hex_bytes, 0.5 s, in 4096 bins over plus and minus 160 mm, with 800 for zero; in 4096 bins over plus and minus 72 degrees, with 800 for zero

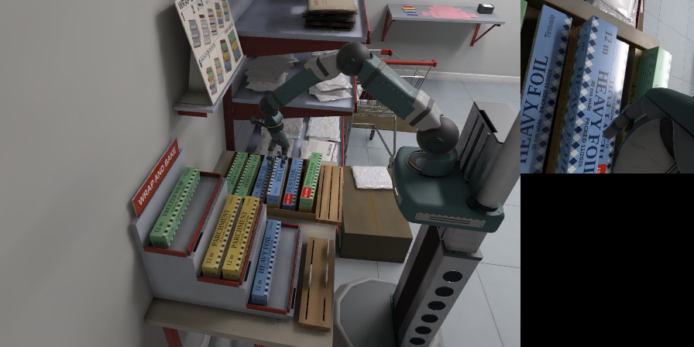R 58 843 1130, -21 81 -54, 72 50 48, 36, tips 15 12 124, 15 82 125, 7 44 74. Base. Camera 1845, 0 62 78, 100 1 0

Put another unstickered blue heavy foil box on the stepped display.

82B8807817428E8B179F2800800800800800800800800800800800800
